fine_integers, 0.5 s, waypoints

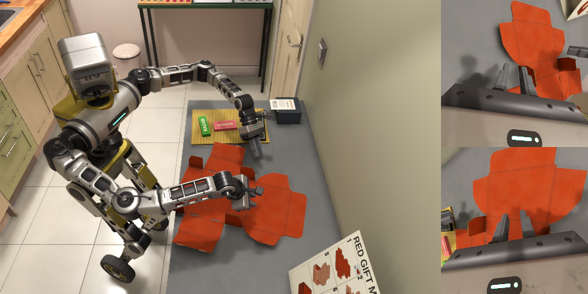R 644 -7 92, 33 46 -82, 42 -85 -31, 24. L 583 216 92, 51 -45 -73, -25 -89 37, 22. Base. Camera 824 -672 1053, -29 64 -71, 91 42 0
64399,-748,9230,-26122,-4987,-5958,2353,58336,21619,9196,25684,-1804,8081,2244,0,0,0

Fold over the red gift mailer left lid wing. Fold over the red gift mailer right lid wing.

70240,-51,5030,-25426,-580,-7099,2353,66479,21611,5196,25600,3218,8331,2244,43,0,0
